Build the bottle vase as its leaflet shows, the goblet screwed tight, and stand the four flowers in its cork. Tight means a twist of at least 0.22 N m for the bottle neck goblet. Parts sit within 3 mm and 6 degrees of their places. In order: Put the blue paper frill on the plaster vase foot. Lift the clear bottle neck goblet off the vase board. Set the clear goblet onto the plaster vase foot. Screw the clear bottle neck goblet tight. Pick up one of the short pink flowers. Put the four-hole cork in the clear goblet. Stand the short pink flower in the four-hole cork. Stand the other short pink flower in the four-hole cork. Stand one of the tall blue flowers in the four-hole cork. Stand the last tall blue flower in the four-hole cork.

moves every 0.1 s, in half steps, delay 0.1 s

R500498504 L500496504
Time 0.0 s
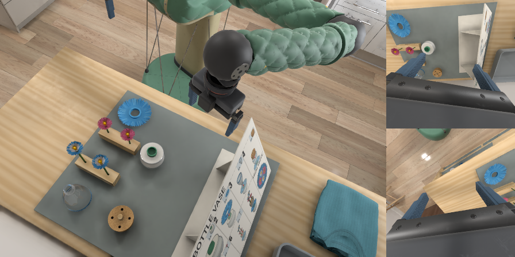C562 R434670453500600500573500431110e337632533 L521652339500600500573500431110e618639409

B502503502
B507510508
B514521516
B520530523
B526537528
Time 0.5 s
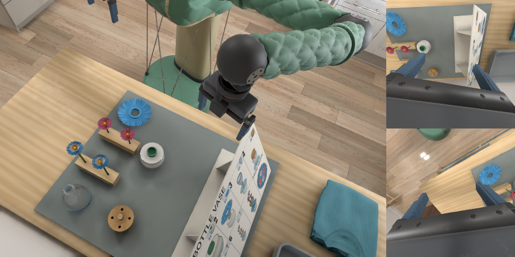C562 R440670441500600500576500435110e341632515 L533651332500600500576500435110e627639404

B528541531
B528543532
B527541531
B524535527
B519528522
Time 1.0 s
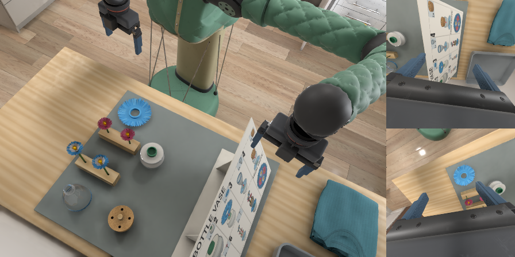C562 R461670410500600500582501443110e353632475 L565652311500600500582500443110e650639394

B513519515
hold
hold
hold
hold
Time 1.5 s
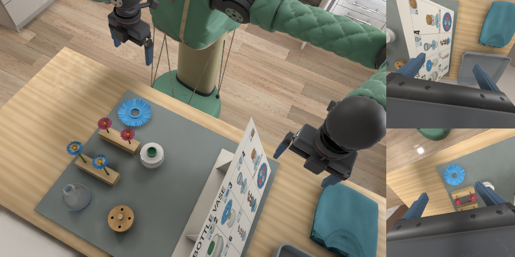C562 R466670404500600500584500445110e356632466 L572651308500600500584500445110e656639393

hold
hold
hold
hold
hold
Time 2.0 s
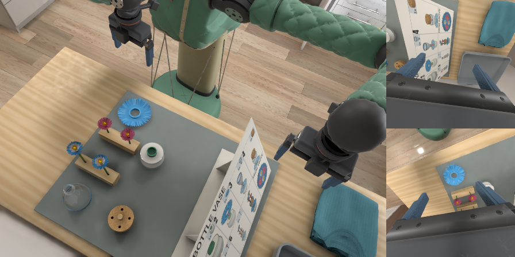C562 R466670403500600500584500445110e357632465 L573652307500600500584500445110e656639392

hold
R498498500500500500460 L496498506500500500460
R491504480500502500460 L483506517500500500460e491508488
R482508459500508500460 L463514532500500500460e489518482
R469514437500522500460 L440522549500500500460e487518481
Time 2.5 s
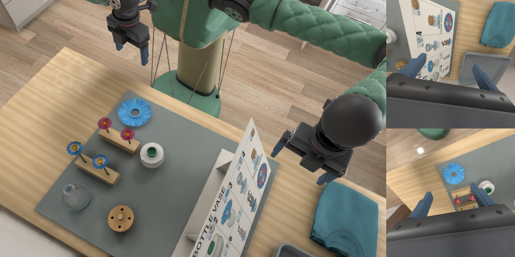C562 R465671401500600500583500444076e357632465 L570653309500600500584500445095e655640392

R460516420500540500475 L423528561500502500478e487506485
R458518412498562500500 L417530568500504500500e483494485
R458516410498580500500 L415530570500504500500e481486485
R458518408498590502500 L413532572500506502500e477480483
R456520404498596502500 L413532572500506502500e473474481
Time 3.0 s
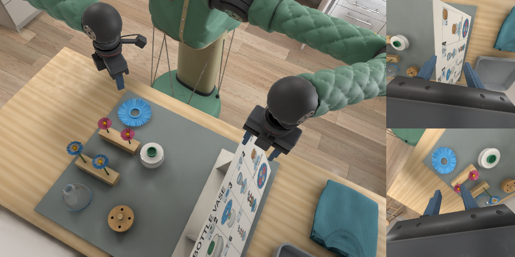C562 R455676379500600501545501411044e359633462 L550661325501600500582499443063e653642389

R456520404498596500500 L415532572500506500500e469470479
R456518404498596500500 L413534572500508500500e463468476
R456518406498596500500 L413534572502508502500e459468474
R456518404498598502500 L413532570502506502500e453464472
R456520404498596502500 L415532570500506502500e447462470
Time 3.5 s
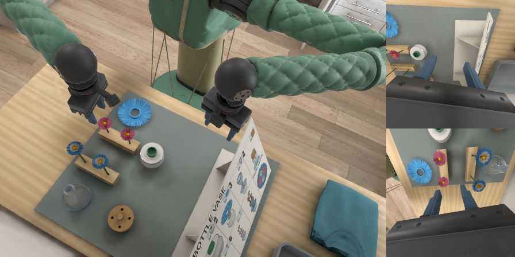C562 R443682353500600501461501408044e366632455 L527671342500600500579500438063e646635385

R458520406498594502500 L415534570500506502500e441460469
R458520406496596500500 L413532572500508502500e434458467
R458522410496594500500 L415532570500508500500e426462463
R456530408498592502500 L411532572500506500500e420460461
R460536410498586502500 L411534570500506502500e414460464
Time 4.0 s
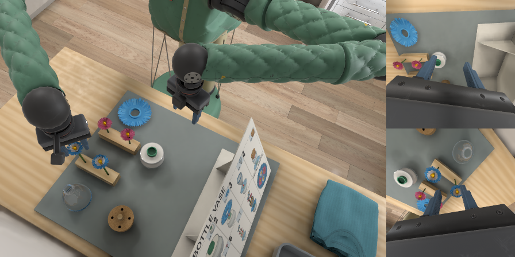C562 R431689325500600501403501476044e381634442 L503681361501600500575499433063e628622376

R464546419498568502500 L413534570500506502500e410460466
R469552435498546500500 L415534570500506502500e402466466
R480550459498526500500 L413534572500506500500e396472463
R491540482 L415540570500508500500e392478465
R498520496496504502500 L419546566500508502500e395482469
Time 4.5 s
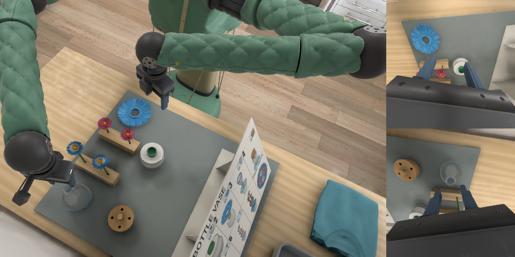C562 R424701310501600501401501513044e390642434 L483691377501600500571499430063e608613369

L425558563500506502500
R500494504 L434570555500504502500
L442582547500504502500e402522466
L455592534e413528470
L469592523500502500500e427536471
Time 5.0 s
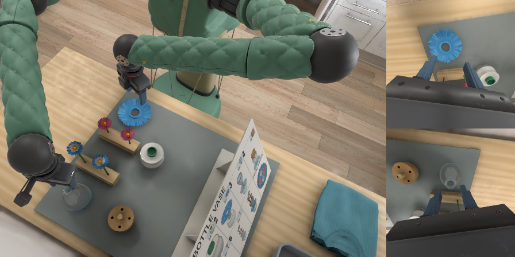C562 R424703310500600500401500514044e391643433 L464712392500600500567500426063e578612361

L485576513500502500500e449538476
L494552506e471532483
L498526504
hold
hold
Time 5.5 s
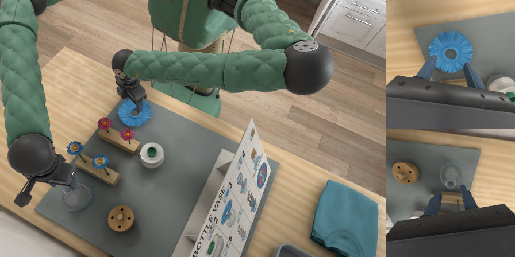C562 R424703310500600500401500514044e391643433 L462724393500600500567500426063e571617358

hold
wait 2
R500496504 L500496504
R500494506
hold
hold
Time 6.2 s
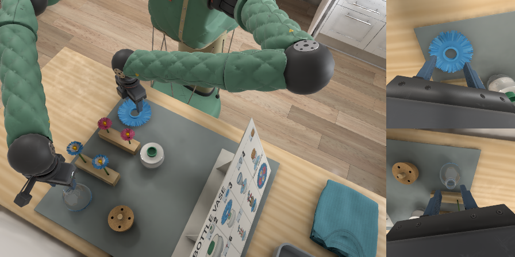C562 R424703310500600500401500514044e390643433 L462724393500600500567500426063e571617358

hold
R500514502 L498518502
R500532500 L498540500
R498540500 L498548500
R498536502 L500544500e481528487
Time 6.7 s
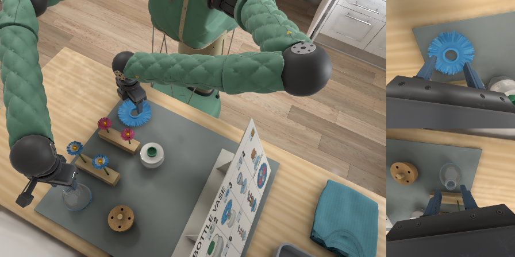C562 R424706310500600500401500514044e390645433 L462728393500600500567500426063e570619357

R500530504 L500538504e481524489
R500524506 L500532506e483526489
R500512504 L500518504e490520490
hold
hold
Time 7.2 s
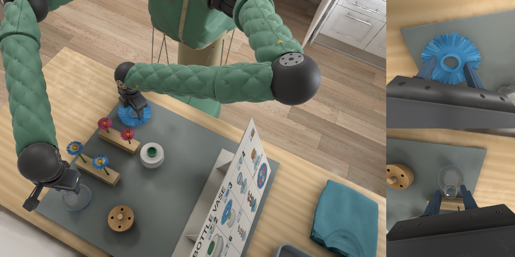C562 R424715310500600500401500514044e390649432 L462738393500600500567500426063e566623355

R498498504500500500460 L498498502500500500460
R498496504500500500460 L498496502500500500460
R498496504500500500460 L498496502500500500460
R500496504500500500460 L500496504500500500460
R500496504500500500476 L500498504500500500490
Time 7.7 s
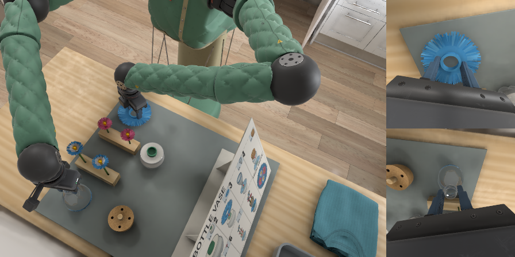C562 R424715310500600500401500514024e390649432 L462738393500600500567500426045e566623355

L500498502500500500490
L500498502500500500490
hold
hold
hold
hold
